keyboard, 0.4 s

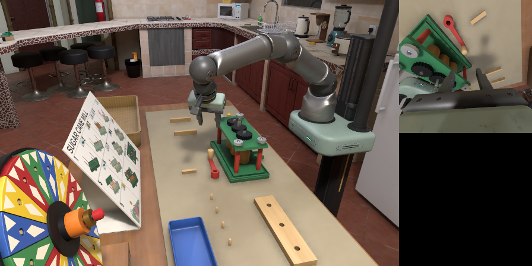R 36 411 907, 12 91 41, -96 0 27, 50. Base. Camera 592, 0 45 90, 100 -1 0

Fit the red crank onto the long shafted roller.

B 0 81 -0.1
